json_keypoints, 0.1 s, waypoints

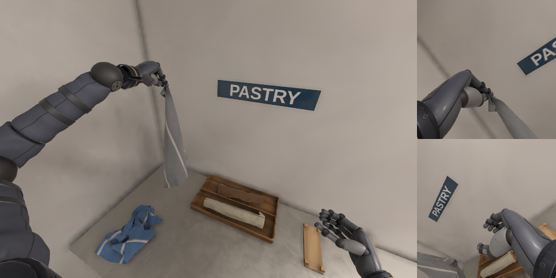R 533 -143 1208, 35 94 0, 94 -35 1, 40, tips 15 20 124, 21 74 126, 4 74 125, -13 75 122, -27 77 109. L 627 468 1515, 71 6 -71, -70 -5 -71, 0, tips 14 -50 123, 23 -49 125, 4 -49 125, -13 -47 122, -28 -49 109. Base. Head 26 32. Camera 134 39 1662, 77 37 -53, 44 -90 0
{"right": {"points": [490.3, -255.7, 1208.0, 504.8, -132.9, 1207.7, 560.6, -153.9, 1208.1], "thumb": [15.1, 19.6, 124.1], "index": [21.0, 74.0, 125.7], "middle": [3.9, 74.3, 125.2], "ring": [-12.6, 75.1, 121.5], "little": [-27.2, 77.0, 109.2]}, "left": {"points": [542.1, 460.9, 1599.5, 619.7, 467.0, 1507.6, 633.8, 468.1, 1521.8], "thumb": [13.5, -50.4, 122.6], "index": [23.2, -49.4, 125.4], "middle": [4.0, -48.6, 124.6], "ring": [-12.6, -46.6, 121.8], "little": [-27.7, -48.8, 109.2]}, "base": [0.0, 0.0, 0.000], "head": [0.452, 0.552]}

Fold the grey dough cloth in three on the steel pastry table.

{"right": {"points": [490.1, -255.6, 1209.4, 504.7, -132.8, 1208.2, 560.3, -153.8, 1208.8], "thumb": [15.2, 19.3, 124.2], "middle": [4.0, 73.9, 125.3], "ring": [-12.6, 74.4, 121.5], "little": [-27.4, 77.0, 109.4]}, "left": {"points": [541.7, 460.9, 1599.9, 619.5, 467.0, 1508.2, 633.5, 468.0, 1522.3], "thumb": [18.3, -73.3, 110.1], "index": [19.2, -32.3, 117.0], "middle": [4.9, -41.5, 121.5], "ring": [-12.7, -47.1, 121.9], "little": [-27.7, -49.6, 109.2]}, "base": [-25.4, 0.0, 0.000]}
